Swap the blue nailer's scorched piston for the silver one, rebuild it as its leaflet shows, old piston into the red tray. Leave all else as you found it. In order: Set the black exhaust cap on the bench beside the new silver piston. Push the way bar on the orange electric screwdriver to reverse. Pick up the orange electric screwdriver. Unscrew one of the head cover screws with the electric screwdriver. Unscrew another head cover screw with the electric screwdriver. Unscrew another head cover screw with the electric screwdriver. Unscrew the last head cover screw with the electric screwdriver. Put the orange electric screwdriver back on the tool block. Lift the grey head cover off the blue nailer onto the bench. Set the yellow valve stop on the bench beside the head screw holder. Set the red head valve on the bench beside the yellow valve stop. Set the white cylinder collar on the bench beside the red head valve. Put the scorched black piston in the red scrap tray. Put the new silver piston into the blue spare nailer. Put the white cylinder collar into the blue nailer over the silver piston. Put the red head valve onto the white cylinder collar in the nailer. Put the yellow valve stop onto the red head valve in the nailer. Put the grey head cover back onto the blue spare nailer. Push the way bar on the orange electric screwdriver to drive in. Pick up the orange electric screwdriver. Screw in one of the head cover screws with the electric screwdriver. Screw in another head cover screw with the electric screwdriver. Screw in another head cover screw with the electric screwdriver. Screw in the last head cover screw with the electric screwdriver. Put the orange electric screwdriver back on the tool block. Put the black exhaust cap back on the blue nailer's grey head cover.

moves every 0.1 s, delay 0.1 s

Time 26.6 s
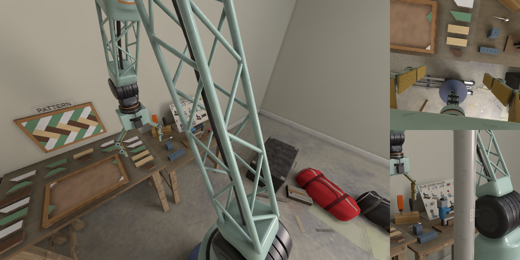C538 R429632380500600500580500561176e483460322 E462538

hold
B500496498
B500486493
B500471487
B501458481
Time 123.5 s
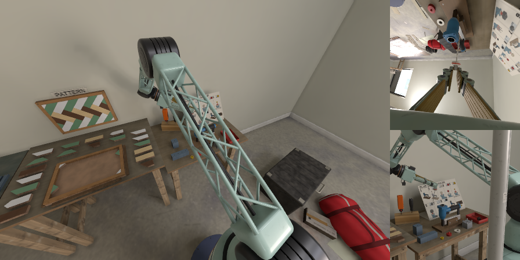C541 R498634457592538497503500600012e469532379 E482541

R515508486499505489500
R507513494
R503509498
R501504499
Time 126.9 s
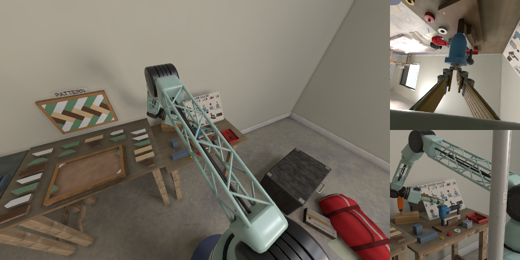C541 R504665452594533492509500600012e466553388 E482541

hold
hold
hold
hold
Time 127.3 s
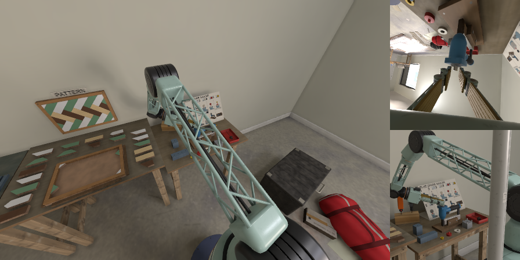C541 R504666452594533492509500600029e466554388 E482541

hold
R499499500
R495494500
R492487500500500501531
R492482498500502503500
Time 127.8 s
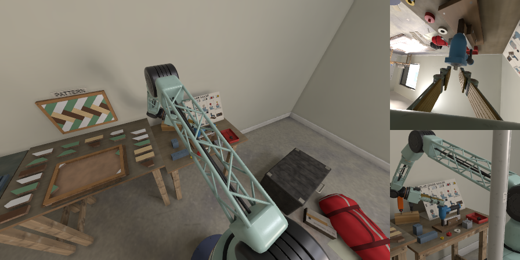C541 R502663452594533492509500600029e466552387 E482541

R495482495501505506500
R501488494501509510500
R506494492502511513500
R510499492502513514500
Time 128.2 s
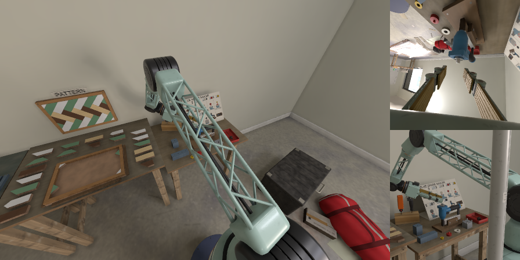C541 R501658450589543485517499599060e471542386 E482541

R512499491503513515500
R512499492503513515500
R513498490504513515500
R513500491505513515500
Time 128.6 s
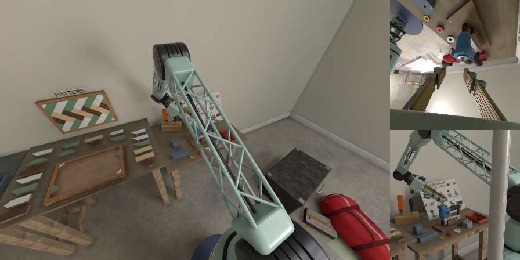C541 R506657446576560473534499594060e484530386 E482541

R513500490506513515500
R512500491506513515500
R511500492506513514500
R511502492507513514500
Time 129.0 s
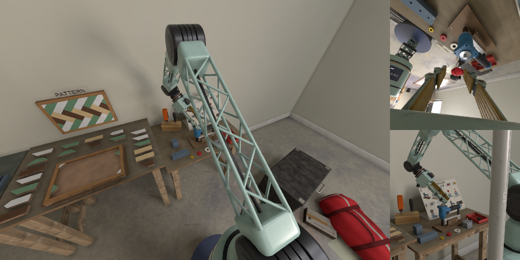C541 R511657442557576468550499587060e497517384 E482541

R511503492508513514500
R511504492508513514500
R510505493509513513500
R511509492509513512500
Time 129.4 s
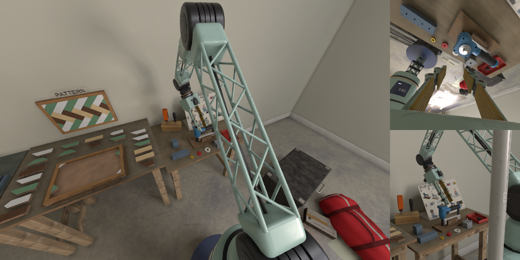C541 R516659439537588469565499576060e511505379 E482541

R513512491510512512500
R515520490511512511500
R516527489511512511500
R515535489512512510500
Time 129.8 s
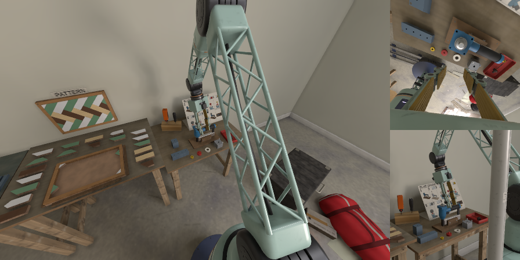C541 R521666435518596478578499563060e522497376 E482541

R514539490512512510500
R512540491513512509500
R511542493512511508500
R508543494509508505500
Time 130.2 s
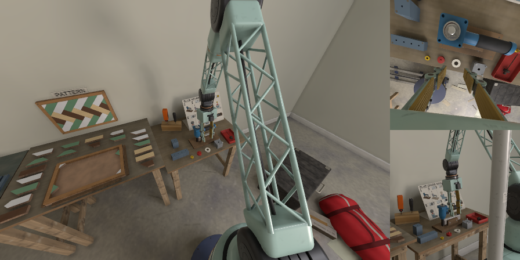C541 R527684430504600493588500548060e531498378 E482541

R505542496505504503500
R501534498
R501523499
R500511500
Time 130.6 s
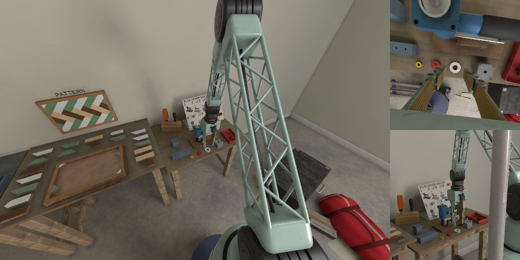C541 R529700429500600499590501543060e533507385 E482541

hold
hold
hold
hold
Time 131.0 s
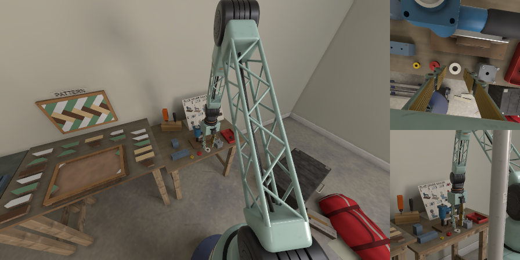C541 R529701429500600500590500543060e533507385 E482541

R500507500
R500514501
R500519501
R500518500
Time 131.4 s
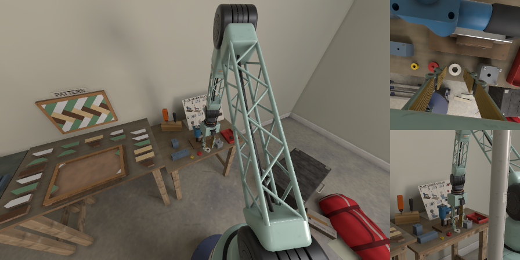C541 R529706429500600499590501543060e533511388 E482541

R500516500
R500513501
hold
R500502500
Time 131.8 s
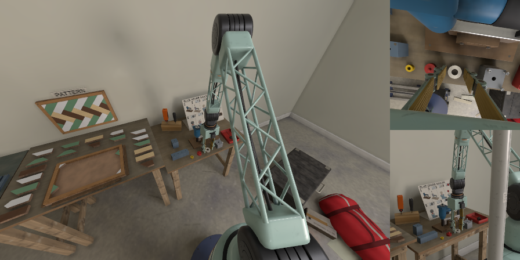C541 R529712429500600499590501543060e533516391 E482541

hold
R500500500500500500476
hold
hold
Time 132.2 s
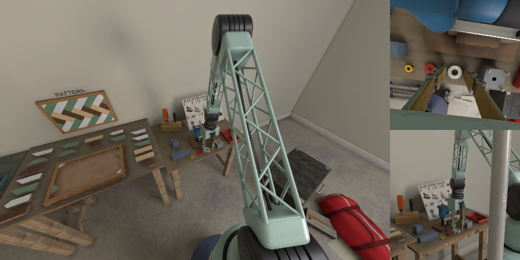C541 R529712429500600500590500543048e532516391 E482541

hold
hold
hold
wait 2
R500493500
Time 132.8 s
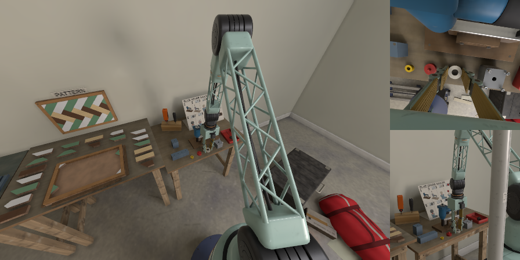C541 R529712429500600500590500543045e533516391 E482541

R500483500
R499469500
R499460500
R498452499
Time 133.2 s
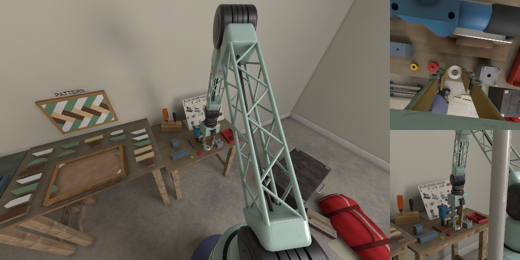C541 R528700429500600500590500543045e533506384 E482541

R497448500
R496446500
R496446501
R494448503
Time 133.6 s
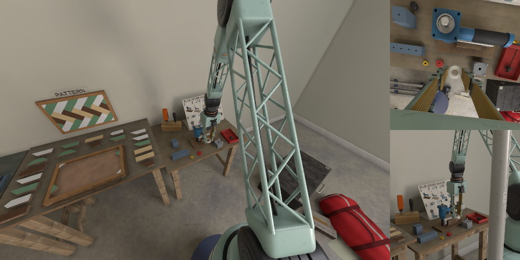C541 R527674430500600501590500543045e533490370 E482541

R491449507
R483456516
R475465526
R469480535
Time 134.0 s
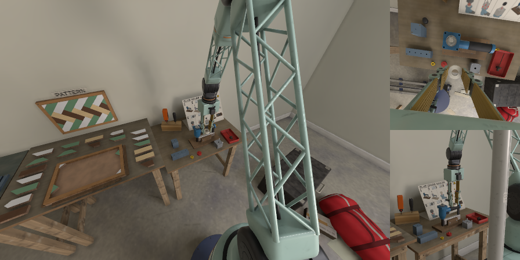C541 R519657438500600499590500543045e531482362 E482541

R466491539
R469501536
R475506528
R485511516
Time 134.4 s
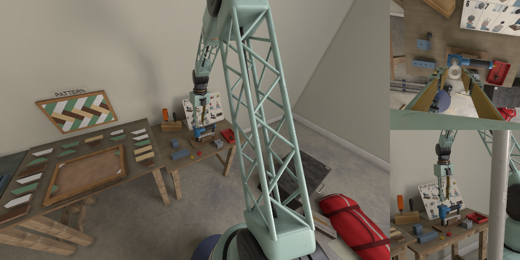C541 R508656451501600498590500543045e523490368 E482541

R494514508
R498511502
hold
hold
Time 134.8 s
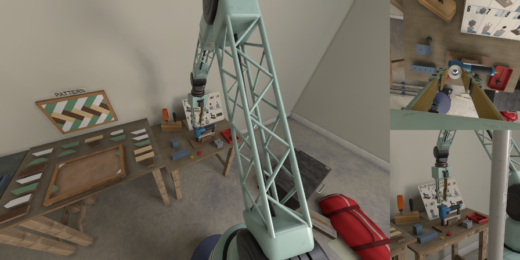C541 R507660452500600499590500543045e523492371 E482541

hold
hold
R500504501
R500507501
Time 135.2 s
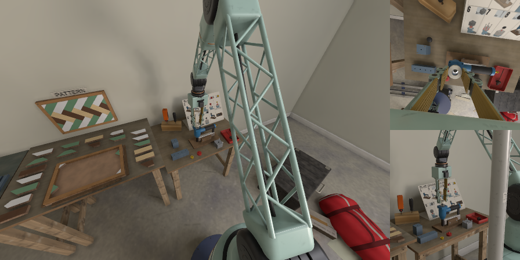C541 R507660452500600500590500543045e523492371 E482541

R499509501
R500508500
R500508500501500500500
R500509500
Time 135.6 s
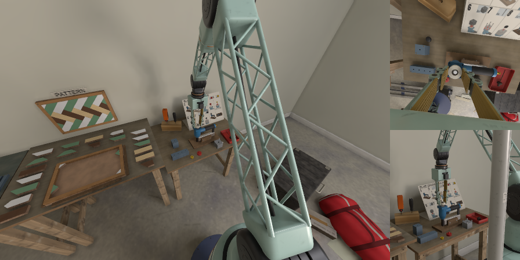C541 R507664452500600500590500543045e522494373 E482541

R500508500
R500508500
R500507500
hold
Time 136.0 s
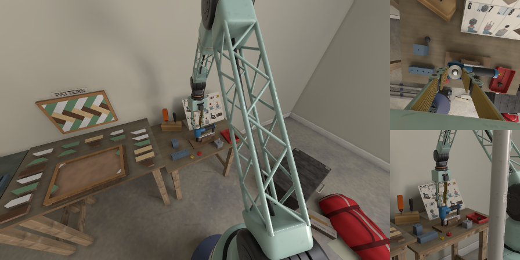C541 R507667452500600500590500543045e522495374 E482541

hold
hold
hold
R499502500500500499514
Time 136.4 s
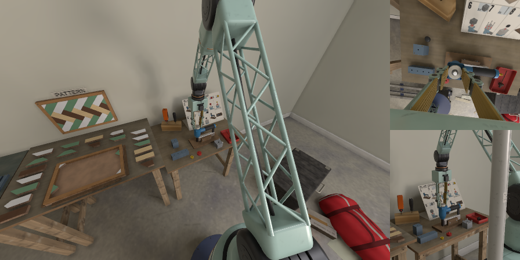C541 R507667452500600500590500543045e522495374 E482541

hold
hold
hold
R500499501
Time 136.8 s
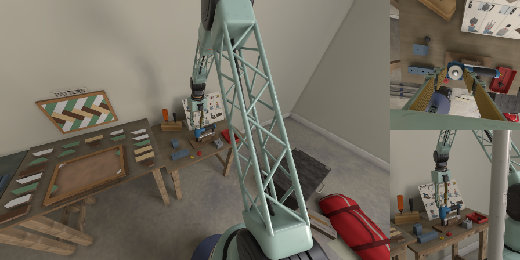C541 R506667452500600500590500543059e522496374 E482541

R500492501
R500483499500500500492
R501473492
R502470483
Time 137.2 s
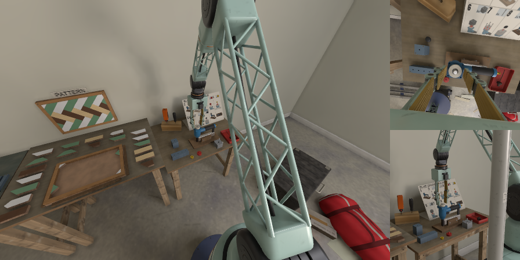C541 R507661451500600500590500543055e522491370 E482541

R505480467
R507498454
R507518452
R506532459
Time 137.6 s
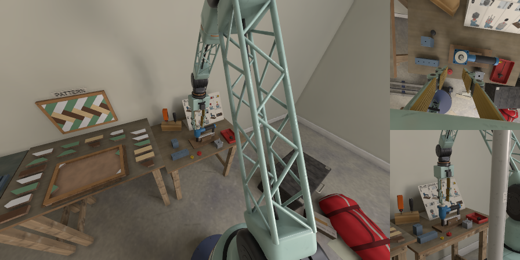C541 R509658435500600502590499543051e523482361 E482541

R504543470498500500500
R503549478
R502552483
R502553486
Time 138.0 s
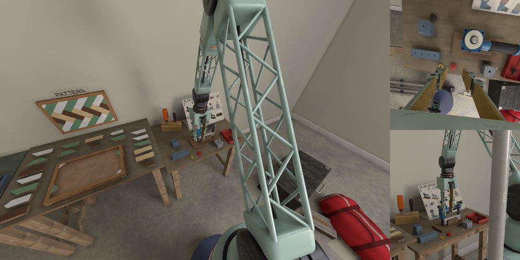C541 R510679424500600500590500543051e521490369 E482541

R502551490
R501547494
R501536497
R500523499
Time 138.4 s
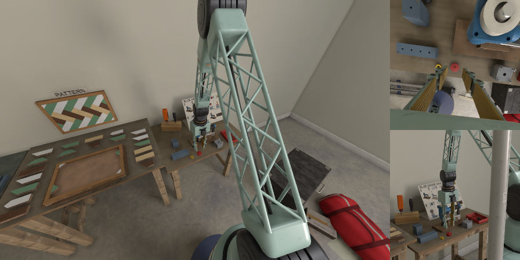C541 R510699421500600499590500543051e519504380 E482541

R500511500
hold
hold
hold
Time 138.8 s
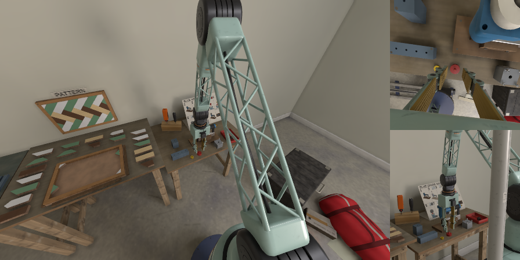C541 R510701421500600500590500543051e518506382 E482541

hold
R500506500
R501513499
R501519500
R500519500
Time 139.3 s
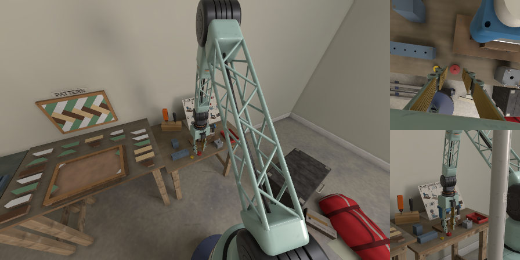C541 R511705420500600499590500543051e518510384 E482541

R500516500
R500512499
R500506500
hold
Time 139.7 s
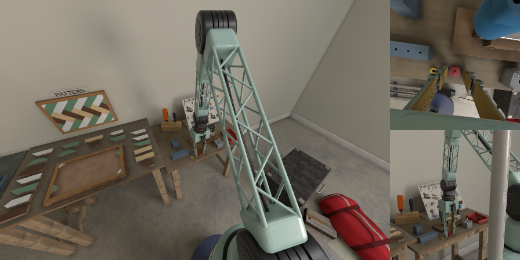C541 R511711420500600499590500543051e517514387 E482541

hold
R500500500500500500477
hold
hold
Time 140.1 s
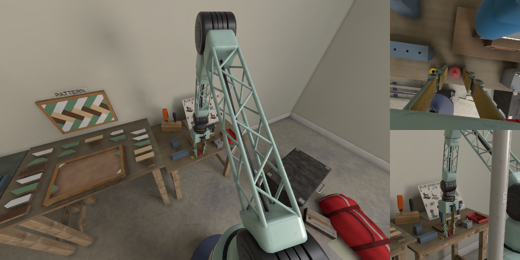C541 R510712421500600500590500543045e517514387 E482541

hold
hold
hold
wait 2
R500492500
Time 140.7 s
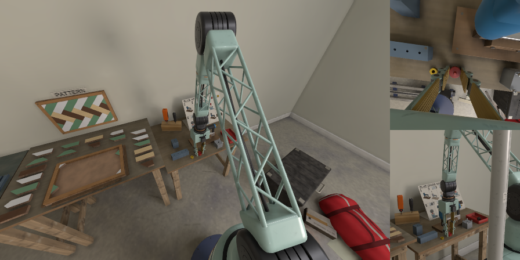C541 R510711420500600500590500543037e517514387 E482541

R500483500
R500469500
R501460500
R501451501
